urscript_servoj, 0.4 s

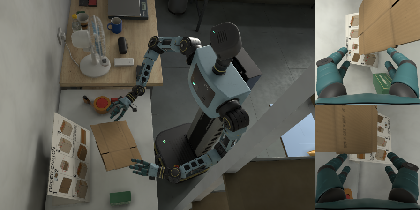R joints 25 53 -68 99 -75 -28 133, 548 -165 134, 90 41 -17, 18 1 98, 88, tips 18 -52 131, 19 52 131, -19 52 131, -19 -52 131. L joints -9 11 2 95 91 -38 -79, 536 173 136, 79 -59 -16, -18 1 -98, 87, tips 19 51 131, 19 -52 131, -19 -52 131, -19 52 131. Torso joints 758. Base. Camera 718 558 1489, -28 -44 -85, -91 39 10
servoj([0.4286, 0.9253, -1.1938, 1.7213, -1.3056, -0.4869, 2.3157]) # right
rq_move(53) # right
set_thumb([0.018, -0.052, 0.131]) # right
set_index([0.019, 0.052, 0.131]) # right
set_middle([-0.019, 0.052, 0.131]) # right
set_ring([-0.019, -0.052, 0.131]) # right
servoj([-0.1497, 0.1957, 0.0394, 1.6548, 1.5945, -0.6630, -1.3706]) # left
rq_move(57) # left
set_thumb([0.019, 0.051, 0.131]) # left
set_index([0.019, -0.052, 0.131]) # left
set_middle([-0.019, -0.052, 0.131]) # left
set_ring([-0.019, 0.052, 0.131]) # left
set_torso([0.758])
set_base([0.000, 0.000, 0.0000])

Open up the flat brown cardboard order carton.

servoj([0.5193, 0.8274, -1.3081, 1.4288, -1.9016, -0.6314, 2.8585]) # right
rq_move(55) # right
set_thumb([0.019, -0.052, 0.131]) # right
servoj([-0.2014, -0.0249, 0.1361, 1.5763, 1.8128, -0.6898, -1.8776]) # left
rq_move(61) # left
set_thumb([0.020, 0.050, 0.132]) # left
set_index([0.019, -0.053, 0.132]) # left
set_middle([-0.019, -0.053, 0.132]) # left
set_ring([-0.019, 0.053, 0.131]) # left
set_base([0.000, 0.000, -0.0003])
